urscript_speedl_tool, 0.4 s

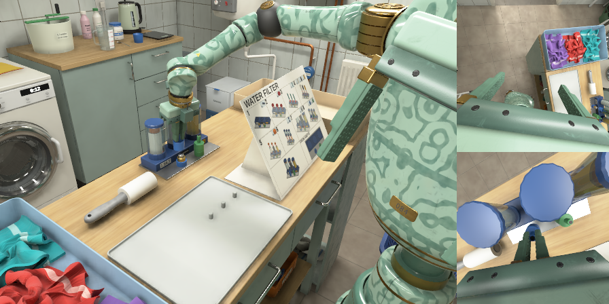R -139 490 919, -11 98 14, 74 -1 68, 11. L 128 155 210, -41 91 -11, -52 -13 85, 110. Base. Camera 598, 1 51 86, 100 -3 0

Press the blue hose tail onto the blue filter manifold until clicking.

speedl(in_tool([0.011, -0.001, 0.007, 0.00, 0.00, 0.00]), a=5) # right
rq_move(255) # right
speedl(in_tool([0.000, 0.000, 0.000, 0.00, 0.00, 0.00]), a=5) # left
rq_move(0) # left
set_base([0.000, 0.000, 0.000])
